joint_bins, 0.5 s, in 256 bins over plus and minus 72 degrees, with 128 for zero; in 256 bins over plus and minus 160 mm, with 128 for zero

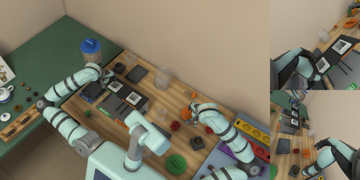R joints 107 60 -30 115 137 -124 84, 461 -92 354, -1 -1 -100, 75 66 -1, 74, tips 13 -4 104, 18 83 105, 3 82 105. L joints 0 92 50 122 119 -99 60, 458 392 245, 0 0 -100, -100 7 0, 47, tips 12 -10 105, 18 -69 106, 3 -69 105. Torso joints 101. Base. Camera -242 -281 1478, 48 35 -80, 58 -81 -1

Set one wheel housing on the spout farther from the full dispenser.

112 83 132 101 101 131 78 234 128 128 128 128 128 128 128 128 128 128 128 128 128 128 128 128 149 128 128 128 128 128 128 128 128 128 128 128 128 128
